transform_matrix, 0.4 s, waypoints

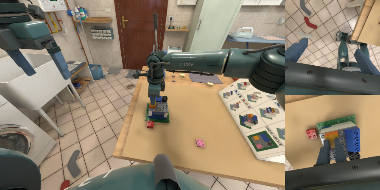R 486 23 120, 0 0 -100, 100 5 0, 12. L 332 328 336, 0 0 -100, 0 -100 0, 110. Base. Camera 110 13 487, 74 12 -66, 16 -99 0
right matrix: -0.053 0.999 0.004 0.486 0.999 0.053 0.002 0.023 0.001 0.004 -1.000 0.120; gripper: 0.012
left matrix: 1.000 0.001 0.002 0.332 0.001 -1.000 0.001 0.328 0.002 -0.001 -1.000 0.336; gripper: 0.110
base: 0.000 0.000 0.000

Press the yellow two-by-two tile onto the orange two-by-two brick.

right matrix: -0.054 0.999 0.007 0.466 0.999 0.054 0.003 -0.012 0.003 0.007 -1.000 0.130; gripper: 0.048
left matrix: 1.000 0.001 0.001 0.333 0.001 -1.000 0.000 0.328 0.001 0.000 -1.000 0.336
